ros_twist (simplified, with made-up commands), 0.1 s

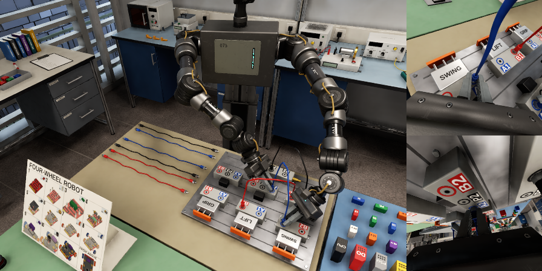R 596 211 70, 37 60 -70, -85 52 0, 12. L 746 270 70, 35 -63 -70, -88 -48 -1, 13. Base. Camera 1378 153 940, -75 -21 -62, -23 97 -4

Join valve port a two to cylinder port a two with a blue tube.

right_twist: {linear: {x: -0.009, y: 0.000, z: 0.054}, angular: {x: 0.08, y: -0.09, z: -0.05}}
right_gripper: {position: 0.000}
left_twist: {linear: {x: -0.009, y: 0.002, z: 0.078}, angular: {x: -0.19, y: -0.02, z: 0.04}}
left_gripper: {position: 0.000}
cmd_vel: {linear: {x: 0.000, y: 0.000}, angular: {z: 0.00}}
